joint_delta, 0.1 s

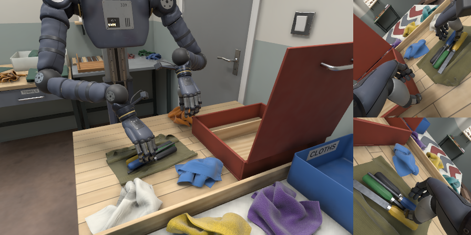R joints 31 17 -51 83 21 -58 24, 565 -40 844, 0 1 -100, 91 41 0, 33, tips 15 23 124, 21 70 125, 4 70 125, -13 71 122, -27 73 110. L joints 11 33 -33 122 12 -80 39, 457 163 922, -1 0 -100, -100 9 1, 45, tips 15 -17 125, 21 -77 126, 4 -77 126, -13 -77 122, -28 -79 110. Torso joints 809. Base. Camera 1165 -195 1304, -81 37 -46, 41 91 1

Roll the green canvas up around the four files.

R491527510559501469511501t500499501i500500500m500500500r500500500l500500500 L503488489496488499500485t501490499i500506499m501504499r500505500l500504500 B500500500
